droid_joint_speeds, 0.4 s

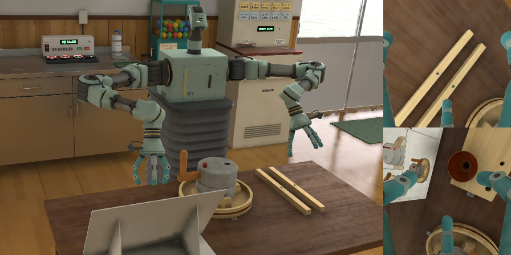R joints 94 62 -101 107 -137 83 40, 555 -378 181, 41 -11 -91, -88 22 -42, 88, tips 0 -52 147, 45 26 147, -45 26 147. L joints 98 65 -108 129 -156 90 31, 503 336 200, 56 15 -82, 81 -29 50, 142, tips 0 82 146, 71 -41 147, -71 -41 147. Torso joints 366. Base. Camera 1941 -907 958, -84 40 -36, 41 91 7

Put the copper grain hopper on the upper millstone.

[-0.19, -0.31, -0.03, -0.93, 0.68, 0.07, -0.86, 0.38, 0.000, 0.000, 0.000, 0.000, 0.000, 0.000, 0.000, 0.000, 0.000, 0.00, 0.00, 0.00, 0.01, 0.00, 0.00, 0.00, 0.00, 0.000, 0.000, 0.000, 0.000, 0.000, 0.000, 0.000, 0.000, 0.000, 0.000, 0.000, 0.000, 0.000]
